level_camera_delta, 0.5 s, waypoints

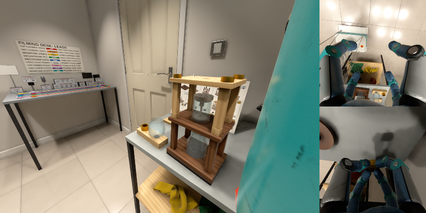R 616 283 464, 19 98 -11, 95 -15 27, 14, tips 0 -16 122, 16 0 122, 0 11 122, -13 0 122. L -382 -49 -189, 0 100 0, -98 0 -18, 77, tips 0 45 123, 45 0 123, 0 -46 123, -46 0 123. Base. Head -50 20. Camera 334, 0 34 94, 100 0 0

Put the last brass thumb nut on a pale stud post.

R500467500500500500486t500530477i461500464m500463464r537500464 L499500500500500500501t500500500i500500500m500499500r500500500 B500500500
